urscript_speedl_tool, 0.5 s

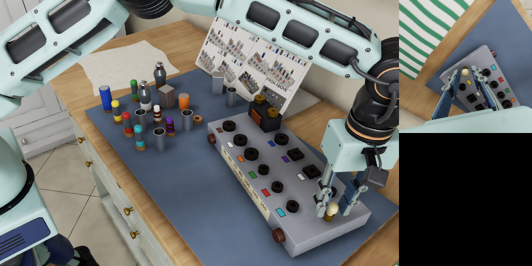R 245 491 363, 0 100 1, -100 0 -7, 34. Base. Camera 600, 0 66 75, 100 0 0

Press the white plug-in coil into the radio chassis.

speedl(in_tool([-0.088, 0.077, -0.068, 0.00, 0.02, -0.32]), a=5)
rq_move(176)
set_base([0.000, 0.000, 0.000])
